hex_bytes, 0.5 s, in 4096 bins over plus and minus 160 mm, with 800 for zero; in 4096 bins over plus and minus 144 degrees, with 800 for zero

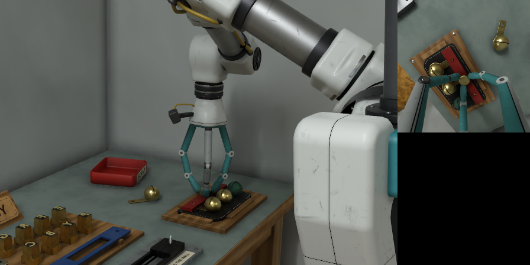R 29 493 1319, 0 100 0, -2 0 100, 22, tips 0 -15 200, 15 10 200, -17 9 200. Base. Camera 534, 1 27 96, 100 -3 0

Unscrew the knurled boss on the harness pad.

7FD7FE8018027FF4DEFAF8008827BC73D7817A78DE7907A9800800800
